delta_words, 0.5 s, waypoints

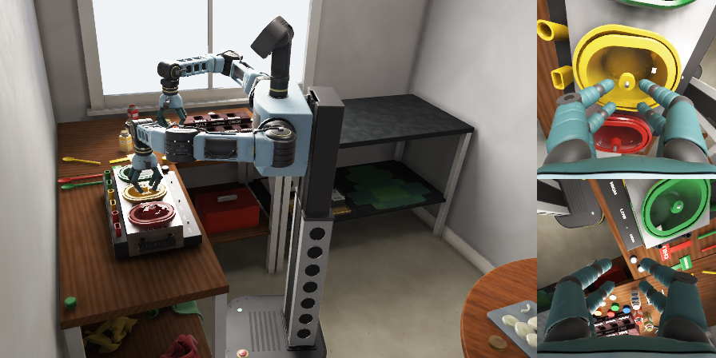R -331 737 1676, 0 100 0, -100 0 2, 36, tips 18 -27 131, 19 26 131, -19 26 131, -19 -26 131. L -384 868 1430, -1 100 -1, 86 2 51, 31, tips 18 23 131, 19 -24 131, -19 -23 131, -19 23 131. Base. Camera 1013, 3 49 87, 100 -6 0

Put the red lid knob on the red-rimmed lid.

R left 49 down 71 away 57 cw 3 open 10t500495500i500505500m500505500r500495500 L right 16 up 60 near 47 tipaway 0 open 1t500500500i500500500m500500500r500499500 B500500500
